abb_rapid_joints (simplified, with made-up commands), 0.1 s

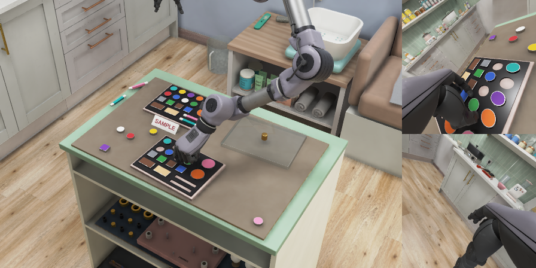R joints 10 9 89 9 -62 0, 544 -327 104, 0 0 -100, 100 0 0, 96, tips 15 -12 123, 26 105 124, 5 106 125, -16 106 122, -40 102 103. L joints -45 45 98 -7 -35 83, 237 546 40, -2 -2 -100, -76 -64 3, 19, tips 14 -23 124, 22 -69 125, 5 -45 64, -12 -42 57, -28 -40 52. Torso joints 586. Base. Camera -82 1749 1222, 17 -74 -65, -97 -23 0
T_ROB_R: MoveAbsJ [10.2,8.5,89.0,8.6,-62.2,-0.2], v10, fine, tool0;
T_ROB_R: g_MoveTo 96.0;
T_ROB_R: Set_thumb [15.0,-12.1,123.1];
T_ROB_R: Set_index [25.9,105.4,124.4];
T_ROB_R: Set_middle [5.0,106.3,125.3];
T_ROB_R: Set_ring [-16.1,106.2,121.7];
T_ROB_R: Set_little [-39.7,102.0,103.2];
T_ROB_L: MoveAbsJ [-44.5,44.6,97.9,-7.4,-35.1,83.0], v10, fine, tool0;
T_ROB_L: g_MoveTo 18.7;
T_ROB_L: Set_thumb [14.5,-23.3,124.4];
T_ROB_L: Set_index [22.5,-69.2,125.2];
T_ROB_L: Set_middle [5.0,-44.8,64.3];
T_ROB_L: Set_ring [-11.7,-42.1,57.4];
T_ROB_L: Set_little [-27.6,-39.6,52.3];
Set_torso [586.2];
Set_base [0.0,0.0,0.0];

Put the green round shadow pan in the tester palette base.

T_ROB_L: MoveAbsJ [-44.7,44.8,98.1,-7.4,-35.2,83.2], v10, fine, tool0;
T_ROB_L: g_MoveTo 19.0;
T_ROB_L: Set_thumb [14.6,-23.1,124.4];
T_ROB_L: Set_index [22.0,-69.4,125.2];
T_ROB_L: Set_middle [5.0,-44.9,64.3];
T_ROB_L: Set_ring [-11.5,-41.3,58.1];
T_ROB_L: Set_little [-27.2,-38.9,52.9];
Set_base [0.0,0.1,0.0];
